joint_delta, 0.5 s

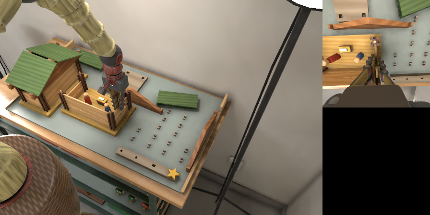R joints -8 19 42 94 0 25 -7, 533 72 114, 0 0 -100, 28 -96 0, 5. Torso joints 378. Base. Camera 95 -572 1025, 47 43 -77, 68 -73 0

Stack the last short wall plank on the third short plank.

R501517508491505483499495
